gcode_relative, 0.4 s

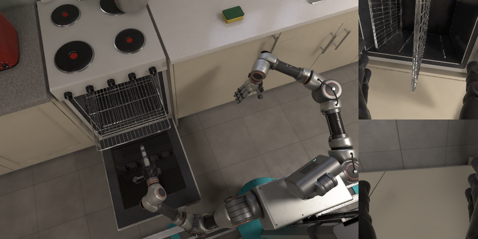R 614 -59 634, 0 0 -100, 0 100 0, 126, tips 0 -75 145, 23 74 147, 0 74 147, -23 74 147. L 492 590 576, 99 0 -14, 14 0 99, 126, tips 0 76 145, 23 -73 146, 0 -73 146, -23 -74 147. Base. Camera 50 502 1913, 39 -10 -91, -32 -95 -3

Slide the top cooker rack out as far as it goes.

M2
